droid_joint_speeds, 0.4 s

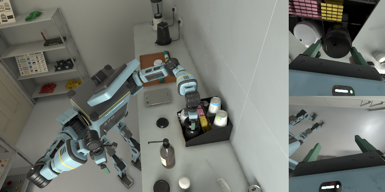R joints 133 60 -77 119 -66 110 4, 379 -279 247, 0 1 -100, 87 -49 -1, 110. L joints 138 37 -111 81 110 -88 80, 570 253 167, 0 0 -100, 64 -77 0, 94. Torso joints 435. Base. Camera 960 -417 1165, -55 47 -69, 74 65 -15

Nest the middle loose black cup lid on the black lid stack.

[0.00, 0.00, 0.00, 0.00, 0.00, 0.00, 0.00, 0.00, -0.02, -0.03, 0.00, -0.11, 0.01, -0.02, 0.00, 0.16, 0.000, 0.000, 0.000, 0.000]
